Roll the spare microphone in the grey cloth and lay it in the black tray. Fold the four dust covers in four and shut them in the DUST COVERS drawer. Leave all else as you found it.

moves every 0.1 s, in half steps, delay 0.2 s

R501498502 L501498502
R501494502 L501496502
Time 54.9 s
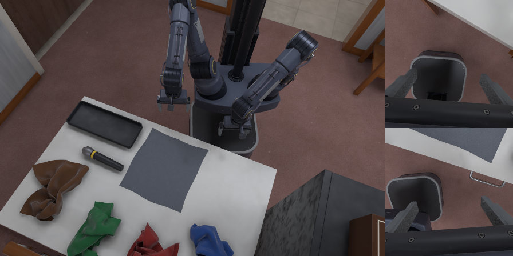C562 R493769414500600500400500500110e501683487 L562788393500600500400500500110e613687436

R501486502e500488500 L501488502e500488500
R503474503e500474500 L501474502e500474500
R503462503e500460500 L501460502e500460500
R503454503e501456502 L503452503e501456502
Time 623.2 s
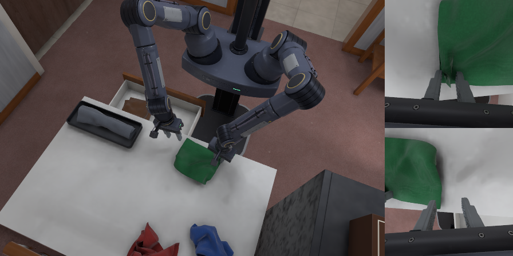C562 R495771379524597490410526536044e466654434 L543786361499600500417499556022e595668372

L498504505500500500495
L496502506
L498502505500500500496
L496504506
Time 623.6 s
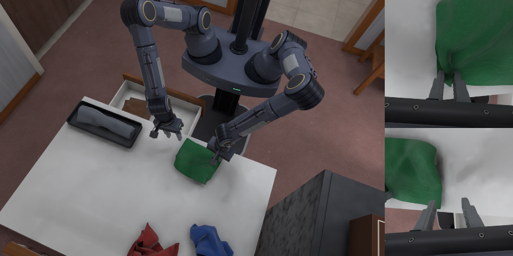C562 R495771379524597490410526536044e466654434 L543786362499600500417499556014e595669371

L496502506
hold
hold
hold
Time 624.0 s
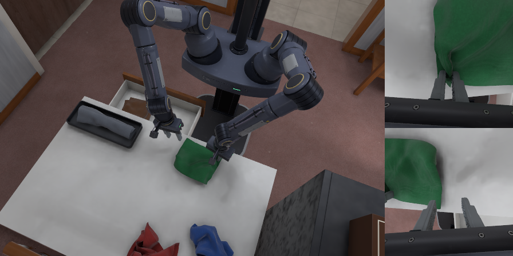C562 R495771379524597490410526536044e466654434 L542786362499600500417500556010e594669372

L501502504500500500496
hold
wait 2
L500502504500500500503
hold
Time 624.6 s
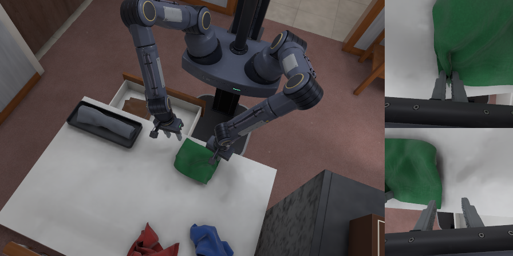C562 R495771379524597490410526536044e466654434 L542786363499600500417500556004e594669372

L501502502500500500495
L501502502
hold
hold
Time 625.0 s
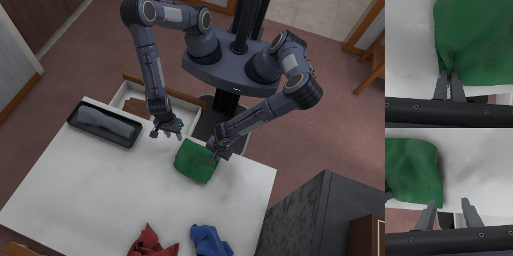C562 R495771379524597490410526536044e466654434 L542786363499600500417500556005e594669372

hold
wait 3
L499492503
L499484503
L497476503
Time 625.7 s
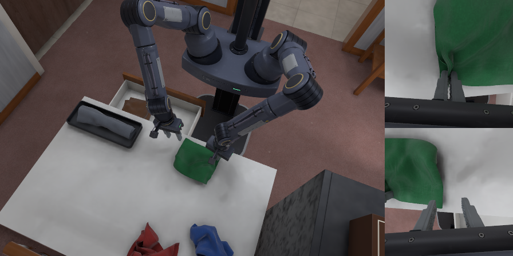C562 R495771379524597490410526536044e466654434 L542786363499600500417500556003e594669372

L497472503
L494470502
L494470502
L492468501
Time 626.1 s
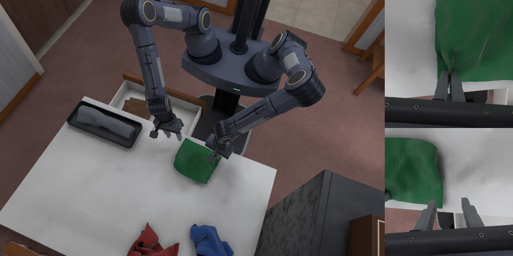C562 R495771379524597490410526536044e466654434 L541781363499600500417500556003e595665373

L490468502
L487466501
L487464499
L484462498
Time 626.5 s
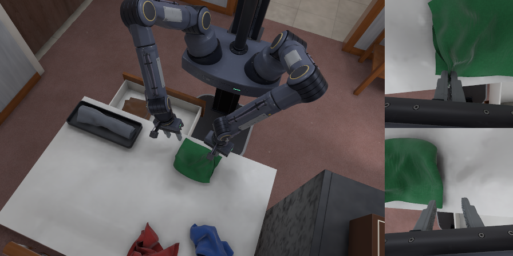C562 R495771379524597490410526536044e466654434 L538774363499600500417500556003e595662375

L482462498
L482460498
L482460498
L487474499
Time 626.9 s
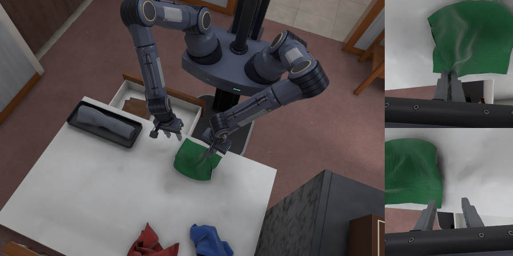C562 R495771379524597490410526536044e466654434 L535767362499600500417500556003e595659377

hold
hold
hold
hold
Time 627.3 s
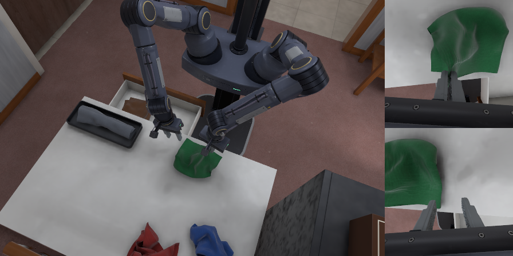C562 R495771379524597490410526536044e466654434 L533763362499600500417500556003e594658377

hold
R478486511493488505500 L491478504503508497500
R454472520488478509500 L479458506506518493500e493504498
R443464525485472510500e470478555 L471446509508522493500
R447466523485472510497e473482556 L475448508508522493500
R450466520483472511500e478480554 L476446505506522493500
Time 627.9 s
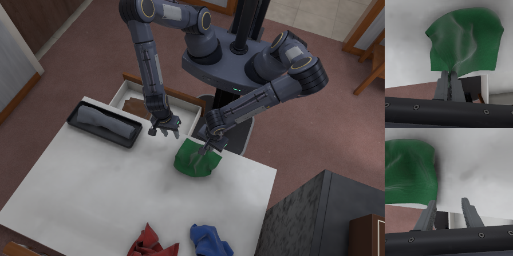C562 R489767382521597487406524526044e463651441 L530758362502600503422500562003e593658377

R457466517483474511500e485480549 L479448506506522493500
R465464514484474513500e489480547 L483446505506522493500
R475466512483474511500 L487448505508522493500
R484466508480474508500 L491446504506524493500
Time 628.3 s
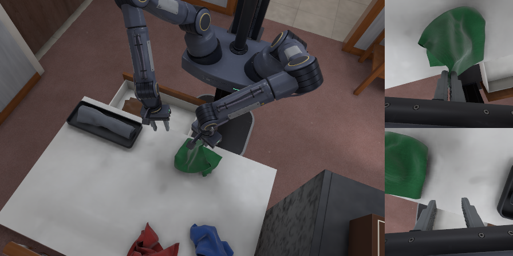C562 R479760385517596479402518504041e459647452 L525747364508599507432500574003e590657379

R489466504477476502500 L493446503505526491500
R491466504476478499500 L493444503503526490500
R493464503475478497500 L494444500503526490500
R496466506475478497500 L494444502503526490500
